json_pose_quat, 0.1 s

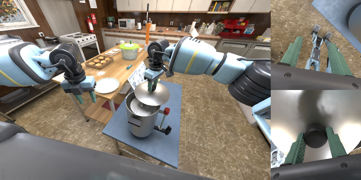R 501 0 399, 1 0 -100, -85 53 -1, 39. L 337 296 404, -2 0 -100, 31 -95 0, 49. Base. Head 11 42. Camera 98 17 727, 73 15 -66, 20 -98 0
{"right": {"position": [0.501, 0.000, 0.399], "rotation": [0.002, -0.484, 0.875, -0.004], "gripper": 0.039}, "left": {"position": [0.337, 0.296, 0.404], "rotation": [0.000, -0.988, -0.157, 0.009], "gripper": 0.049}, "base": [0.000, 0.000, 0.000], "head": [0.198, 0.726]}

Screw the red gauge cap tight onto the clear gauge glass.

{"right": {"position": [0.502, 0.004, 0.394], "rotation": [0.004, -0.486, 0.874, -0.003], "gripper": 0.032}, "left": {"position": [0.328, 0.325, 0.403], "rotation": [0.000, -0.981, -0.195, 0.009]}}
